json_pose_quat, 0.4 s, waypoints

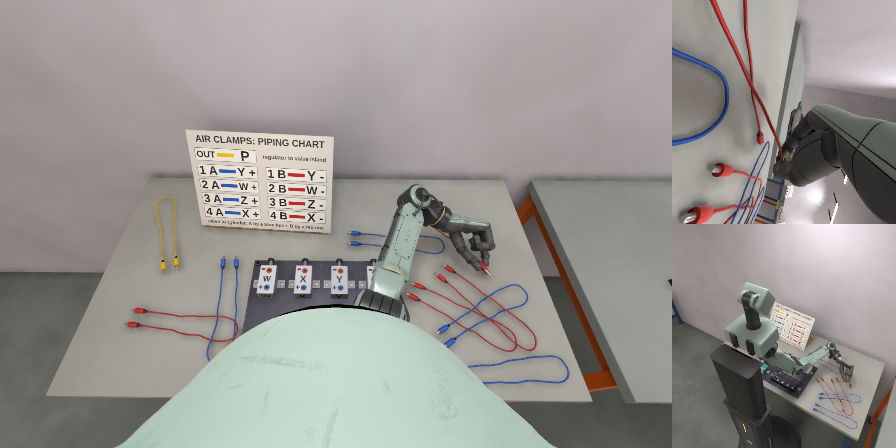R 482 -401 68, -77 -39 -50, 44 -90 2, 0, tips 19 44 149, 21 71 150, 8 54 76, -14 52 68. Base. Head 0 56. Camera 101 0 822, 56 0 -83, 0 -100 0
{"arm": {"position": [0.482, -0.401, 0.068], "rotation": [0.122, 0.847, 0.188, -0.483], "gripper": 0.000, "thumb": [0.019, 0.044, 0.149], "index": [0.021, 0.071, 0.150], "middle": [0.008, 0.054, 0.076], "ring": [-0.014, 0.052, 0.068]}, "base": [0.000, 0.000, 0.000], "head": [0.001, 0.977]}

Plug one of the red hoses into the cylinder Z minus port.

{"arm": {"position": [0.481, -0.401, 0.089], "rotation": [0.122, 0.846, 0.188, -0.484], "thumb": [0.021, 0.060, 0.144], "index": [0.023, 0.056, 0.146], "ring": [-0.014, 0.051, 0.068]}}
